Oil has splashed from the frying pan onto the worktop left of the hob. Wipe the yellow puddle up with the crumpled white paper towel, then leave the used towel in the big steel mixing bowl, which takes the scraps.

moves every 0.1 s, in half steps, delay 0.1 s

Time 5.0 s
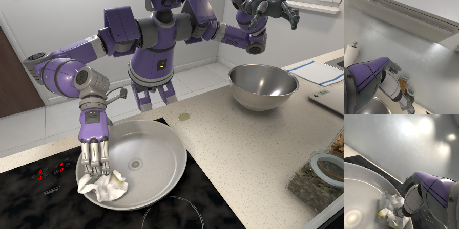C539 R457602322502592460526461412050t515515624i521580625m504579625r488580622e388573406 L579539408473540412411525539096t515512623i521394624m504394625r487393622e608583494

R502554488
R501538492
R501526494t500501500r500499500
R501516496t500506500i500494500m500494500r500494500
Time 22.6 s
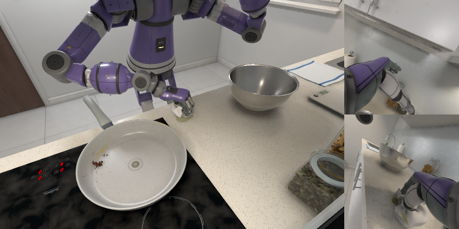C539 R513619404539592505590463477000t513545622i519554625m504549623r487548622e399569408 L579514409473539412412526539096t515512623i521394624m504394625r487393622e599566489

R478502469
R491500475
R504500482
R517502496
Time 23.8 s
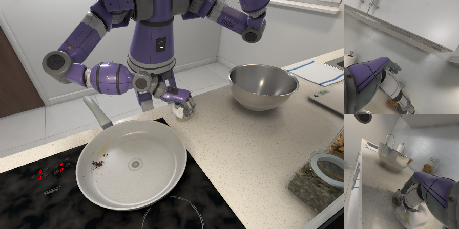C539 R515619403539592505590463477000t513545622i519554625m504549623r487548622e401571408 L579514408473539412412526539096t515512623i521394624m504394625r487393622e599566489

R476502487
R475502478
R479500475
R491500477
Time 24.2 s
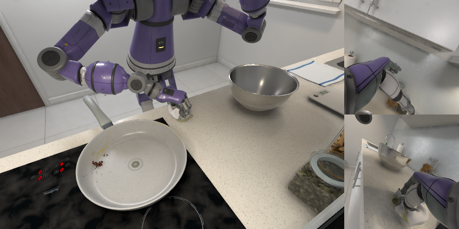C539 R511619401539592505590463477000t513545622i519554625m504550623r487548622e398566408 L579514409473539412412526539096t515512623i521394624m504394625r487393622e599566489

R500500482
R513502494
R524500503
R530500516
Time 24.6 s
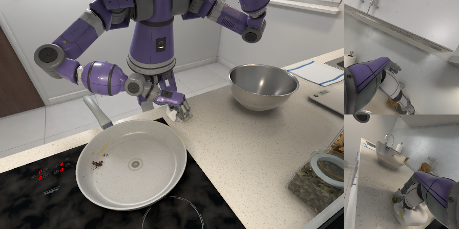C539 R512619398539592505590463477000t513545622i519554625m504549623r488547621e400567406 L579514408473540412412526539096t515512623i521394624m504394625r487393622e599566489

R531500524
R524500532
R514500530
R499502522
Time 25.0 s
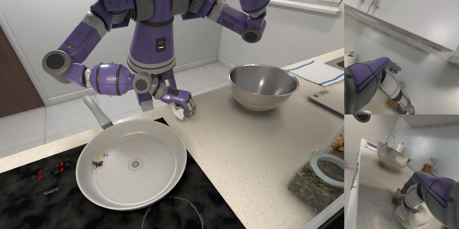C539 R517619403538592505590464477000t513545622i519554625m504550623r487548621e403573408 L579514408473540412412526539096t515512623i521394624m504394625r487393622e599566489

R485502510
R471500492
R463500479
R464502469
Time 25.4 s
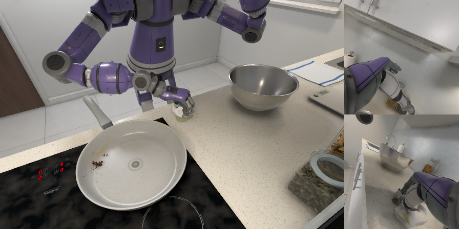C539 R513619404539592505590463477000t513545622i519554625m504550623r487548622e399569409 L580514409473539412412526539096t515512623i521394624m504394625r487393622e599566489

R472502468
R485502478
hold
hold
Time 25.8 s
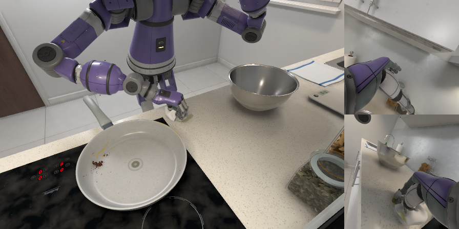C539 R509619399539592505590463477000t513545622i519554625m504550623r487548622e397564408 L579514408473539412412526539096t515512623i521394624m504394625r487393622e599566489

hold
R502500500
R506500501
R507502493
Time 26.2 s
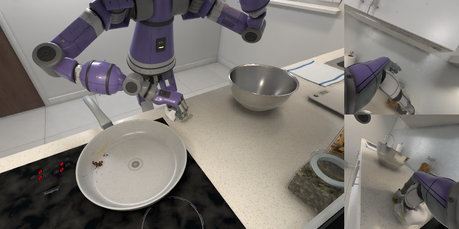C539 R509619399539592505590463477000t513545622i519554625m504550623r487548621e397565408 L579514408473540412412526539096t515512623i521394624m504394625r487393622e599566489

R508502487500502500500
R517500492
R528500504
R536502519
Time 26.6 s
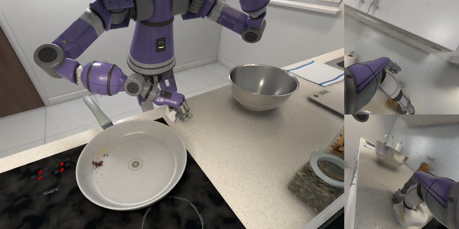C539 R511619397538592505590464477000t513545622i519554625m504549623r488547621e400567407 L579514408473539412412526539096t515512623i521394624m504394625r487393622e599566489

R534500529
R525500536
R514500532
R497500522
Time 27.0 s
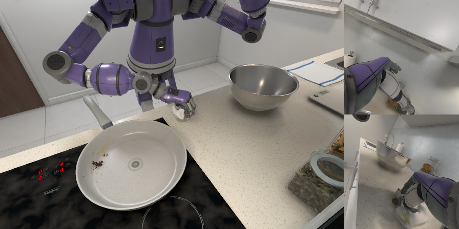C539 R517619403538592504590464477000t513545622i519554625m504550623r487548621e403573408 L579514408473540412412526539096t515512623i521394624m504394625r487393622e599566489

R483500510
R471502494
R463502479
R466500469
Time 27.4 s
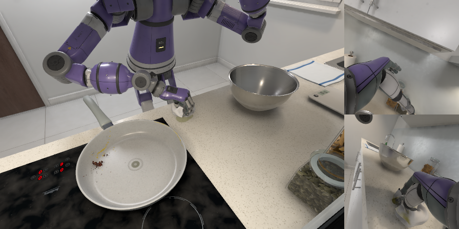C539 R513619404539592504590463477000t513545622i519554625m504550623r487548622e399570409 L579514409473539412412526539096t515512623i521394624m504394625r487393622e599566489

R476500466
R492502471
R505500480
R517500496
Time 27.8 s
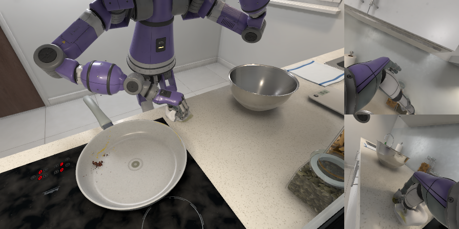C539 R510619398539592504590463477000t513545622i519554625m504549623r488547621e398565407 L579514408473540412412526539096t515512623i521394624m504394625r487393622e599566489

R527502508
R530502518
R527500524
R517500526
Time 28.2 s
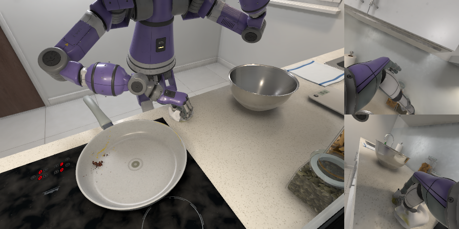C539 R514619400538592504590464477000t513545622i519554625m504550623r488547621e401570407 L579514408473540412412526539096t515512623i521394624m504394625r487393622e599566489

R509500523
R498500514
R489500507
R478502495
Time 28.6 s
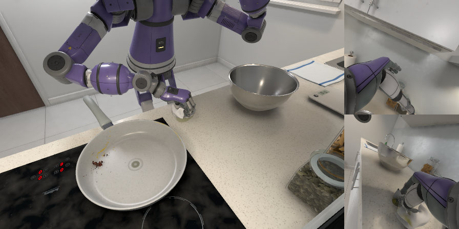C539 R516619404538592504590464477000t513545622i519554625m504550623r487548622e401572409 L579514408473539412412526539096t515512623i521394624m504394625r487393622e599566489

R476502487
R477502479
R481500475
R489500478
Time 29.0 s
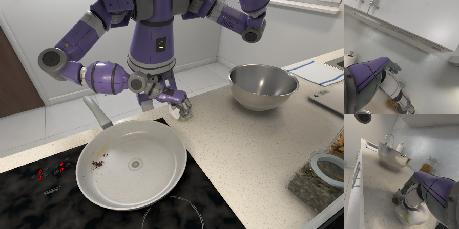C539 R511619401539592504590463477000t513545622i519554625m504550623r487548622e398567408 L579514409473539412412526539096t515512623i521394624m504394625r487393622e599566489

R500500484
R513502494
R522500503
R528500514
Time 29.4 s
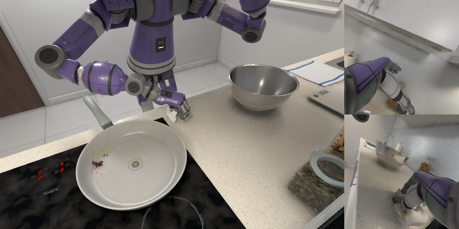C539 R512619398539592504590463477000t513545622i519554625m504550623r488547621e399567407 L579514408473540412412526539096t515512623i521394624m504394625r487393622e599566489

R531500524
R524500530e516522500
R512502528e508514503
R497500520e497506506
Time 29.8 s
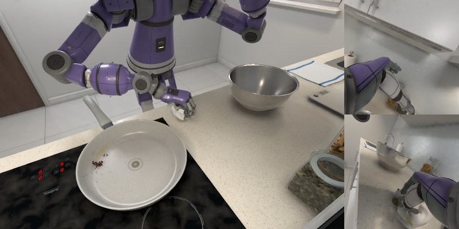C539 R517619403538592504590464477000t513545622i519554625m504550623r487548621e403572407 L579514408473540412412526539096t515512623i521394624m504394625r487393622e599566489

R485500510e485496508
R473502494
R466500481
R466502471
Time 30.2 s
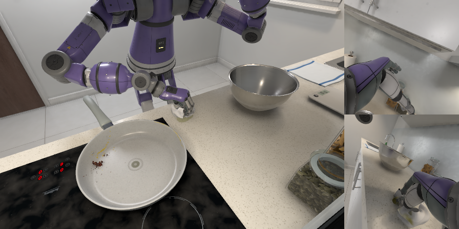C539 R513619404539592504590463477000t513545622i519554625m504550623r487548622e399569408 L579514409473539412412526539096t515512623i521394624m504394625r487393622e599566489

R472502466
R488502468
R503500478
R519500493
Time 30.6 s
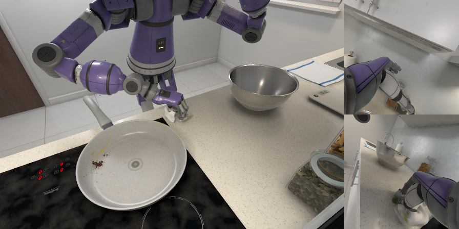C539 R509619398539592504590463477000t513545622i519554625m504550623r488547621e397564407 L579514409473539412412526539096t515512623i521394624m504394625r487393622e599566489

R531500506
R535500521
R532500529
R522500531
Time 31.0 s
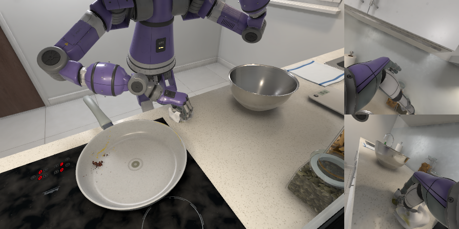C539 R515619399538592505590464477000t513545622i519554625m504550623r487547621e402570406 L579514408473540412412526539096t515512623i521394624m504394625r487393622e599566489

R510502528
R496502518
R483500506
R475500493
